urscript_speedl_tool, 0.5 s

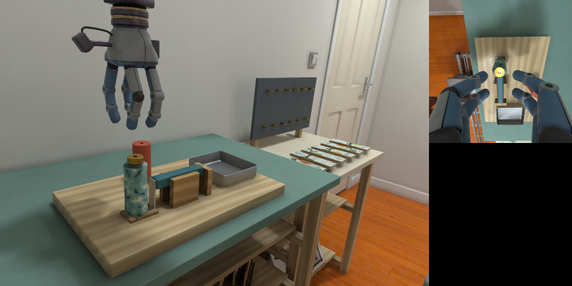R -141 117 511, 0 100 0, -69 0 72, 42, tips 18 -29 146, 18 29 147, -18 29 147, -18 -29 147. Base. Camera 347, 2 29 96, 100 -6 0

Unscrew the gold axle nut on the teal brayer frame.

speedl(in_tool([-0.003, -0.003, 0.068, 0.00, -0.01, -0.92]), a=5)
rq_move(171)
set_thumb([0.000, -0.005, 0.002])
set_index([0.000, 0.011, 0.003])
set_middle([0.000, 0.011, 0.003])
set_ring([0.000, -0.011, 0.003])
set_base([0.000, 0.000, 0.000])
